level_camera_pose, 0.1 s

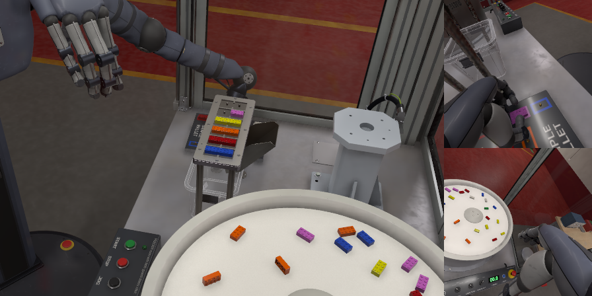R -154 340 588, 0 100 0, 68 0 -73, 96, tips 15 -12 123, 21 106 124, 4 106 125, -13 107 122, -28 104 102. L 17 973 1245, -34 94 6, 15 -1 99, 11, tips 18 -29 106, 17 -65 108, 6 -44 70, -10 -40 62, -22 -39 56. Base. Camera 1721, 4 62 78, 100 -6 0
R462585397500600500568500427096t500500500i500500500m500500500r500500500l500500500 L504743561466594506515499599011t500500500i500500500m500500500r500500500l500500500 B500500500

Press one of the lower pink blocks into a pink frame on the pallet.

L505743561466594506515500599011m500500504r500500503l501500503
